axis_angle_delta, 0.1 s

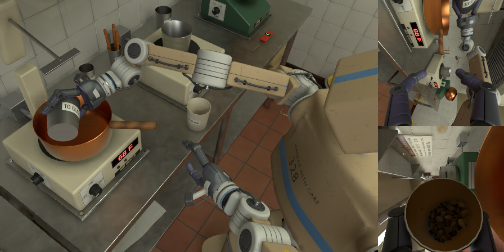R 722 -253 323, 85 51 -15, -16 -2 -99, 46, tips 0 -33 145, 0 30 146. L 392 -114 287, 34 -90 -27, 13 -24 96, 60, tips 0 38 146, 0 -38 147. Camera 526 345 961, -17 -63 -76, -98 19 7

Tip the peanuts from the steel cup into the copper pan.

right position: 0.1 -0.6 -0.4; rotation: 0.93 0.34 -0.16 9.6; gripper: 3.1; thumb: 0.0 1.2 -0.2; index: 0.0 -2.2 -0.6
left position: 0.0 0.0 0.0; gripper: 6.0; thumb: 0.0 0.0 0.0; index: 0.0 0.0 0.0
